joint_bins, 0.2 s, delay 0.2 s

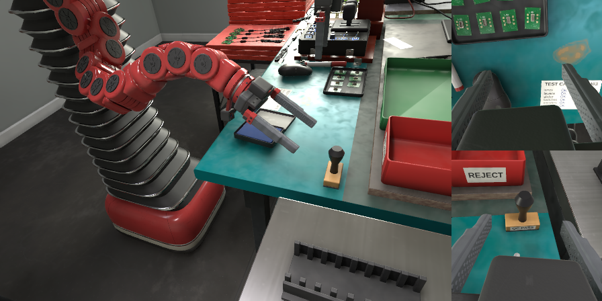R joints -5 7 27 27 32 -22 31, 735 -285 96, 85 -15 -50, -17 -99 0, 80. L joints 17 34 -17 1 6 -34 18, 707 84 124, 0 0 -100, 0 -100 0, 80. Torso joints 578. Camera 832 -756 450, -39 68 -62, 91 40 -13

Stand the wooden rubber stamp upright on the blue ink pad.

127 128 128 128 127 129 128 255 129 127 127 128 127 128 128 255 131
